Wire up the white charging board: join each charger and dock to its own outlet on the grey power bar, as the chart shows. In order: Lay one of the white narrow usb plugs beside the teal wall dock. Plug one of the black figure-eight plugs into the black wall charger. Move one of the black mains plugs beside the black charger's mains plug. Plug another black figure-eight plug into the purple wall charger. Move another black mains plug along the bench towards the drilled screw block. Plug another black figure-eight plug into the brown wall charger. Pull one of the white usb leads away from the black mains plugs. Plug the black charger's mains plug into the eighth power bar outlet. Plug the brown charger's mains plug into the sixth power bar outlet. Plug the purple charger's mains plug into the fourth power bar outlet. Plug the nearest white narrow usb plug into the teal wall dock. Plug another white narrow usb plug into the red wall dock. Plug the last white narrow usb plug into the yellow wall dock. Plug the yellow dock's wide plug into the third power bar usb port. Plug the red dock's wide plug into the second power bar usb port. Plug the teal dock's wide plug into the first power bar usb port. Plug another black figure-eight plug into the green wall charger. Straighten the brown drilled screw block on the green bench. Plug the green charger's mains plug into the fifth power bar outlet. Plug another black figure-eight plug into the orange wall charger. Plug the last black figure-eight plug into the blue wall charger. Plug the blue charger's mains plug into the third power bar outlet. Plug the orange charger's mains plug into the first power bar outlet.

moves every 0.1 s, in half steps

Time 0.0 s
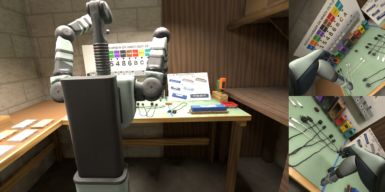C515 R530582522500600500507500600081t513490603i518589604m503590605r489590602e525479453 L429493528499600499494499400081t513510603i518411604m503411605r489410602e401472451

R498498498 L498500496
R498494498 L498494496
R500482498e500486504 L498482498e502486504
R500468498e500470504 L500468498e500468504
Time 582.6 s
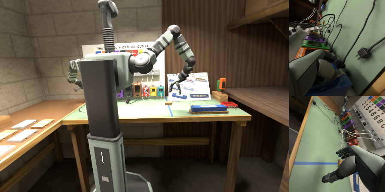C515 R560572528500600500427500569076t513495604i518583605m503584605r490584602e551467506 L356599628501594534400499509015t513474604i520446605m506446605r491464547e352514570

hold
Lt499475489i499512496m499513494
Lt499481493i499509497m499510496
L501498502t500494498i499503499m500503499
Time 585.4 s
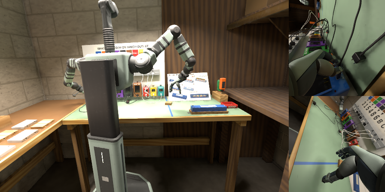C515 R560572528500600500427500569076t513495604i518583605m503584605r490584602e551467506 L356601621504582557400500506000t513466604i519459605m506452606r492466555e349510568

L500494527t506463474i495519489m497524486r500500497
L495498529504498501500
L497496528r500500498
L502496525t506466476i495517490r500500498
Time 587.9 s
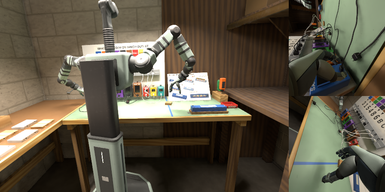C515 R560572529500600500428500569076t513495604i518583605m503584605r490584602e551467506 L347592614503581558400500506034t513484604i520437606m505437605r492466556e346503563

hold
L499498496
hold
hold
hold
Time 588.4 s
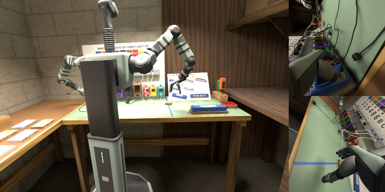C515 R560572529500600500428500569076t513495604i518583605m503584605r490584602e551467506 L346592614503581558400500506034t513484604i520437606m505437605r492466556e346503563

L516502505t500496500i500504500m500503500
L532508513t500495500i500506500m500504500
L542512518502500499500i500506500m500504500
L539514517t500496500m500504500
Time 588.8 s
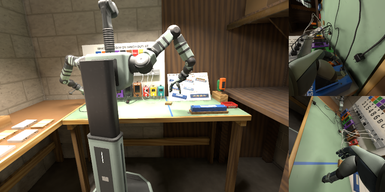C515 R560572529500600500428500569076t513495604i518583605m503584605r490584602e551467506 L352594617503581559400500506026t513480604i520442606m505441605r492466556e348503566

L525518517t500496499i500503499m500501500r500500499
L510522518t501485496i499508498m500507498r500500498
L501522515t499499500i500501500m500502500r500501500
L499516511t500494499i500503500m500503500r500500499
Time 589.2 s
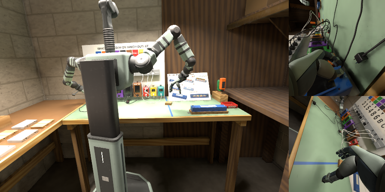C515 R560572529500600500428500569076t513495604i518583605m503584605r490584602e551467506 L355598621503581559400500506011t513471603i519448604m505446604r492466555e349507567

Lt499506502i501496501m500498501r500500501
L500500500m500499501
hold
L501498497i500499500
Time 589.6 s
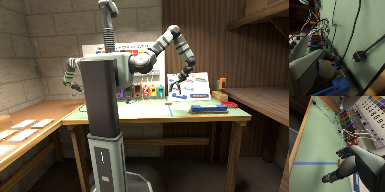C515 R560572529500600500428500569076t513495604i518583605m503584605r490584602e551467506 L355599622504581559400500506019t512476604i520445605m505444605r492466555e349508567

Lt500498500i500502500m500502500
L501500497t500495500i500505500m500505500
Lm500505500
L501500497500498500500t500495500i500505500m500505500
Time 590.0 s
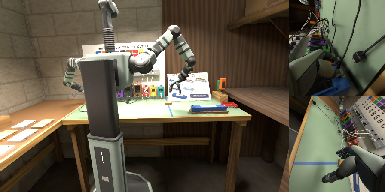C515 R560572529500600500428500569076t513495604i518583605m503584605r490584602e551467506 L355600622503581559400500506011t513472604i520449605m505449605r492466556e349508567

Lt500496500i500506500m500506500
Lt500496500m500501500
L502498499t500496500i499506500
Lt500495500i499506500
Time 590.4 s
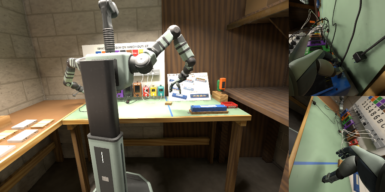C515 R560572529500600500428500569076t513495604i518583605m503584605r490584602e551467506 L355600622503581559400500505002t513468605i520455606m505450606r492466556e349508567

L503498503t500495500i500506499
L502498508t500495500i500507498
L502498512t500491497i499506498m500504498
L503496516t502475488i495513494m499513494r500500498
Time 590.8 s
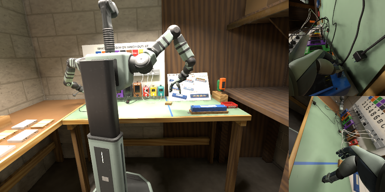C515 R560572528500600500427500569076t513495604i518583605m503584605r490584602e551467506 L355600622503581558400500505000t514466605i521457606m506451605r492466556e349509567

L507494521t505462475i492520489m498520489
L504496524t506459471i492523488m498521488r500500497
L500498527
L501498529r500500498
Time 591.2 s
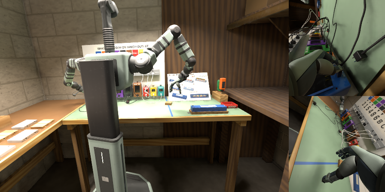C515 R560572528500600500427500569076t513495604i518583605m503584605r490584602e551467506 L355600623503582557400500505000t514465605i521458606m506452605r492466553e349510567

L505496530r500500498
L504496530r500500498
Lr500500498
Lr500500498
Lr500500498
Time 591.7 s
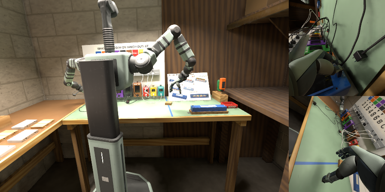C515 R560572528500600500427499569076t513495604i518583605m503584605r490584602e551467506 L355600623503582557400500505000t514465605i521458606m506452604r492466549e349510568

L504498530r500500498
Lr500499498
L503498528t505460473i492522488
L502498514t503471483i495513493m498512493r500500501e499490496
L504498499t500497496i499494500m499497499r500501505
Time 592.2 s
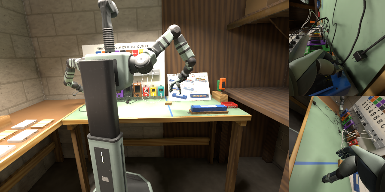C515 R560572528500600500428500569076t513495604i518583605m503584605r490584602e551467506 L355600622503582558400500505000t515464604i522458605m505452604r492465548e349510567

L503498497t498516500i499482500m500487501
L503496497t498521500i498479500m501485501r500501505
L502484487t498522500i499482499m501484502r500500504
L500470475t499510500i499493499m500489501
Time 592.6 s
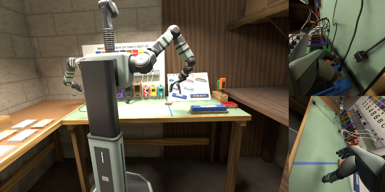C515 R560572529500600500428500569076t513495604i518583605m503584605r490584602e551467506 L355599622503581559400500505030t513482604i520439605m505439605r492466554e349507567

L489462466t500502500i500498500m500498500
L476462464i500501501m500502500
L460470469
L452480476
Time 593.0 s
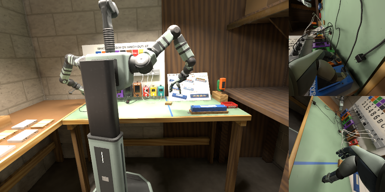C515 R560572529500600500428500569076t513495604i518583605m503584605r490584602e551467506 L349591615503581559400500505034t513484604i520438606m505437605r492466555e348501565

L466490486
hold
hold
hold
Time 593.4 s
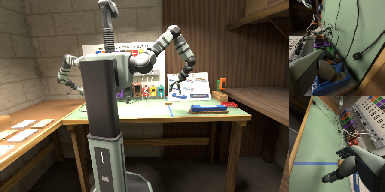C515 R560572529500600500428500569076t513495604i518583605m503584605r490584602e551467506 L346591614503581559400500505034t513484604i520438606m505438605r492466555e345501562

hold
L498476480498502501500t500502500i500498500m500498500e499472490
L494458462494502500500i500497500e498450482
L487458454485504501500m500498500e494452477
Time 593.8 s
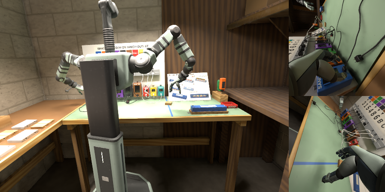C515 R560572529500600500427500569076t513495604i518583605m503584605r490584602e551467506 L345585609503583556400500506037t513485604i520436606m505436605r492466555e345496561

L481474456477506501500
L486486471481506500500
hold
hold
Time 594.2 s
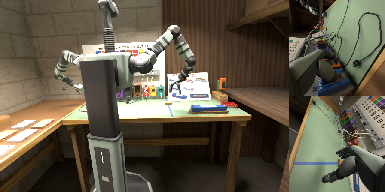C515 R560572529500600500428500569076t513495604i518583605m503584605r490584602e551467506 L343583604505588547400501509038t513486604i520435606m505436605r492466555e344493558

L499500498
B499501499
B493505493
B483513482
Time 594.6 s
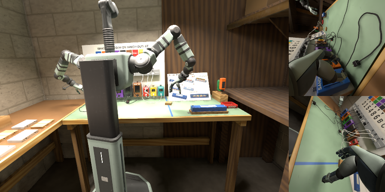C515 R559573527499600500428500570076t513495604i518583605m503584605r490584602e551467505 L343583605505588547401501510038t513486604i520435606m505436605r492466555e344493558

B471523469
L493498492502500499500 B461531458
B455535452
B453538449
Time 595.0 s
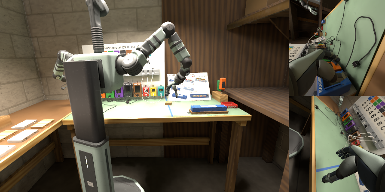C515 R548572504499600500436500577076t513495604i518583605m503584605r490584602e537467483 L342583604510588547402501520038t513486604i520435606m505436605r492466555e338493559

B454537451
B460532457
B468524466
B480516477
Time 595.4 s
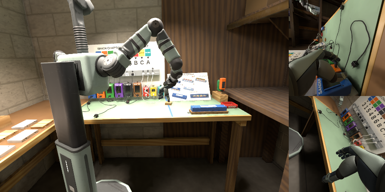C515 R530572478500600500447500585076t513495604i518583605m503584605r490584602e519467460 L339584605517588545406501533038t513486604i520435606m505436605r492466555e330493560

hold
hold
hold
hold
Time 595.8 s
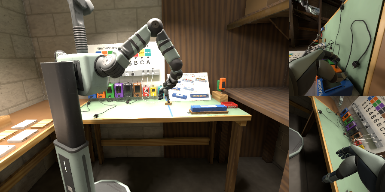C515 R531573477499600500448500585076t513495604i518583605m503584605r490584602e516467457 L341583606517588545406501534038t513486604i520435606m505436605r492466555e330493561

hold
hold
hold
hold
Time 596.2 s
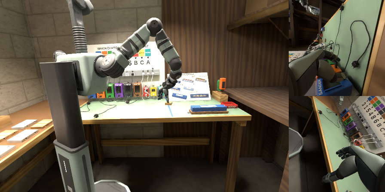C515 R530572477500600500448500585076t513495604i518583605m503584605r490584602e516467457 L339583605517588545406501534038t513486604i520435606m505436605r492466555e329493561

hold
hold
L502502499
L503518505497504502500
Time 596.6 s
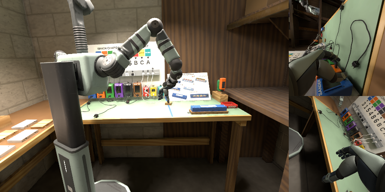C515 R530572477499600500448500585076t513495604i518583605m503584605r490584602e516467457 L340584606517588545406501534038t513486604i520435606m505436605r492466555e329493561

L507538515492510505500
L512556523485514507500
L516564528484514508500
L513562527485512507500
